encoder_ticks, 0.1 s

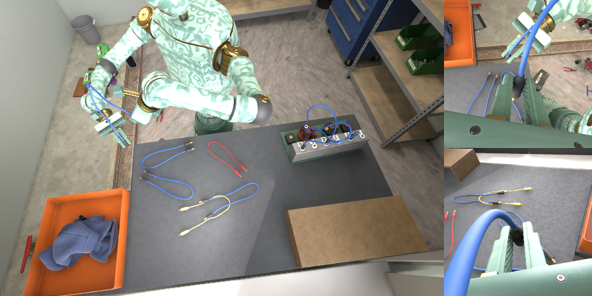R joints 68 24 -59 89 -104 58 -45, 545 45 247, 20 87 -46, 98 -22 0, 15. L joints 115 54 -78 103 -88 86 -34, 473 152 444, 28 -61 -74, -91 -42 1, 14. Torso joints 393. Base. Camera 607 671 1028, -32 -33 -89, -61 79 -7
2818,2324,1373,3060,865,2704,1535,15,3359,2657,1155,3218,1050,3021,1656,14,393,0,0,2048

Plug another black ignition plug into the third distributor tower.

2953,2335,1325,3066,756,2810,1717,0,3300,2668,1138,3245,986,2915,1765,0,393,0,0,2048
